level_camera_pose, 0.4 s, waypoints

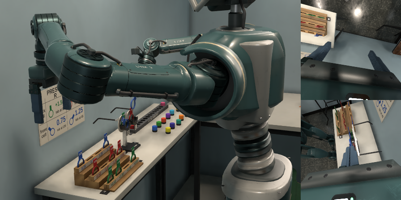R -59 420 1602, -28 70 -65, -92 -1 38, 1. L -245 320 1059, 0 100 0, -38 0 -92, 110. Base. Camera 614, 0 27 96, 100 2 0
R485605651472570435408499538001 L439580515500600500462500408110 B500500500

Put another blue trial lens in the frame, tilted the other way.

R486610651473571435407500538000
